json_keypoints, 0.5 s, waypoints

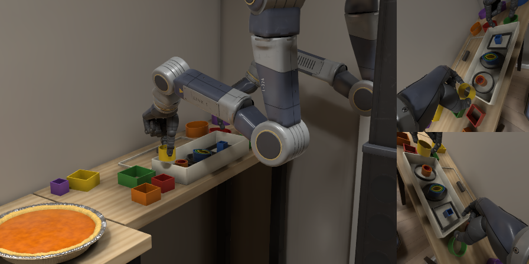R 412 -167 76, 1 1 -100, 84 54 1, 28, tips 15 17 124, 15 76 125, 6 44 74, -10 41 66, -21 39 59. L 423 118 89, 0 1 -100, -80 60 0, 24, tips 15 -20 124, 15 -72 126, 6 -45 62, -10 -42 56, -22 -42 51. Base. Camera -519 1290 611, 56 -77 -31, -81 -58 -1
{"right": {"points": [411.4, -167.2, 195.9, 392.0, -179.4, 75.7, 432.2, -153.8, 76.1], "thumb": [15.1, 17.2, 124.3], "index": [14.7, 76.2, 125.5], "middle": [6.5, 43.6, 74.3], "ring": [-9.8, 40.8, 65.6], "little": [-21.4, 39.1, 59.4]}, "left": {"points": [423.6, 117.8, 209.2, 406.0, 131.5, 89.3, 440.8, 105.3, 89.1], "thumb": [14.6, -20.1, 124.0], "index": [15.0, -72.4, 125.5], "middle": [6.5, -45.0, 62.4], "ring": [-9.8, -41.9, 56.1], "little": [-22.0, -41.8, 50.9]}, "base": [0.0, 0.0, 0.000]}

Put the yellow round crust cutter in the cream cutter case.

{"right": {"points": [400.1, -223.8, 180.3, 380.4, -236.2, 60.1, 420.8, -210.5, 60.4], "thumb": [14.7, 17.2, 124.3], "index": [14.7, 75.3, 125.4], "middle": [6.5, 43.8, 73.7], "ring": [-9.9, 40.6, 65.3], "little": [-21.1, 39.1, 59.6]}, "left": {"points": [419.1, 67.7, 206.3, 407.7, 75.2, 86.3, 431.5, 59.7, 86.4], "thumb": [15.2, -31.9, 122.0], "index": [16.3, -61.5, 123.5], "middle": [6.5, -45.0, 62.3], "ring": [-10.2, -41.4, 56.8], "little": [-21.4, -41.3, 51.2]}, "base": [-0.4, -0.1, 0.000]}
